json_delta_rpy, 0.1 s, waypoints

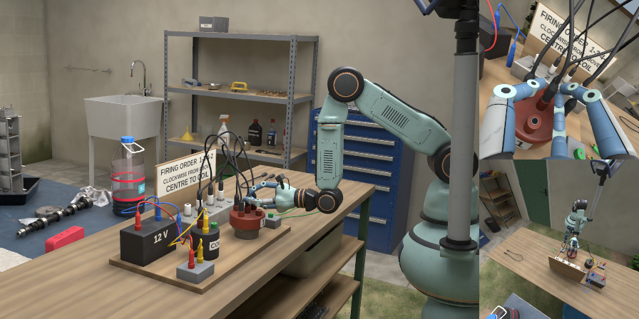R 547 159 988, 98 14 -11, 14 -99 2, 19, tips 0 -33 146, 8 5 147, -8 5 147. Base. Camera -187 1554 1491, 48 -85 -24, -87 -50 3

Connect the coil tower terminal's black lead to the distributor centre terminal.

{"arm": {"position": {"x": -1.8, "y": -1.3, "z": 20.0}, "rotation": {"roll": 0.7, "pitch": -0.6, "yaw": 0.0}, "index": {"index_x": 0.1, "index_y": 0.0, "index_z": 0.0}, "middle": {"middle_x": -0.1, "middle_y": 0.0, "middle_z": 0.0}}, "base": {"forward": 0.1, "left": 0.2, "turn_left": 0.0}}
